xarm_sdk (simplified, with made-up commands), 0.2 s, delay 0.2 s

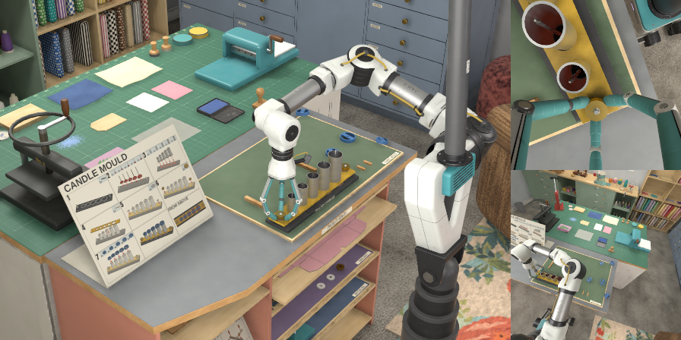R 440 169 908, -1 0 -100, -60 80 0, 22, tips 0 -16 198, 16 9 199, -16 9 199. Base. Camera -684 1620 2275, 54 -64 -55, -76 -65 1
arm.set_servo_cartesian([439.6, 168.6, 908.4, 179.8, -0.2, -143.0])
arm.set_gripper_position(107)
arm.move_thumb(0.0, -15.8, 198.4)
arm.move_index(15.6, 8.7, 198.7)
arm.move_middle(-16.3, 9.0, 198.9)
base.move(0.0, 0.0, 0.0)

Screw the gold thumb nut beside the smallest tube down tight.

arm.set_servo_cartesian([440.0, 169.4, 909.3, 179.7, -0.2, -131.5])
arm.set_gripper_position(141)
arm.move_thumb(0.0, -19.5, 198.9)
arm.move_index(19.1, 10.5, 199.1)
arm.move_middle(-19.8, 10.8, 199.1)
